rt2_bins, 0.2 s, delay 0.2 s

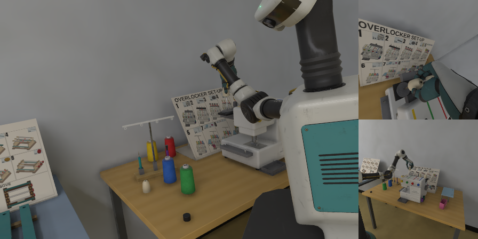R 434 -709 1074, 0 -1 -100, 25 -97 1, 23, tips 15 28 124, 24 66 126, 6 65 125, -10 43 56, -22 42 51. Base. Camera 66 541 1277, 44 -86 -25, -90 -43 -10

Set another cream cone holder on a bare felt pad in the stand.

0 128 128 117 128 128 128 235 128 128 128 128 128 128 128 128 128 128 128 128 128 128 128 128 128 128
